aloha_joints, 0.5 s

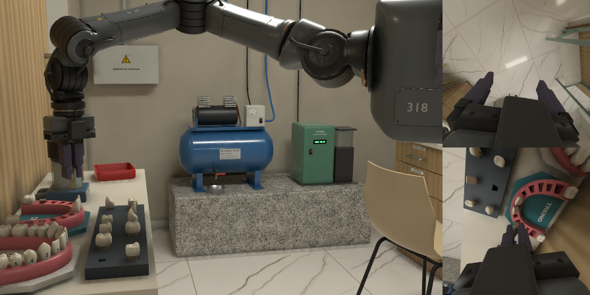R joints 14 113 -41 79 -68 27 8, 258 -747 111, 0 0 -100, 91 -41 0, 13. L joints 158 13 -114 118 -48 55 -158, 321 12 320, 0 0 -100, 0 -100 0, 94. Torso joints 548. Base. Camera 1015 -56 333, -90 -40 -17, -41 91 0
[2.755, 0.228, -1.991, 2.053, -0.840, 0.956, -2.764, 1.00, 0.238, 1.974, -0.709, 1.380, -1.195, 0.465, 0.132, 0.13, 0.548, 0.000, 0.000, 0.000]

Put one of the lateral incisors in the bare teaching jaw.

[2.755, 0.228, -1.991, 2.054, -0.840, 0.956, -2.764, 1.00, 0.236, 1.926, -0.737, 1.374, -1.160, 0.436, 0.143, 0.07, 0.548, 0.000, 0.000, 0.000]
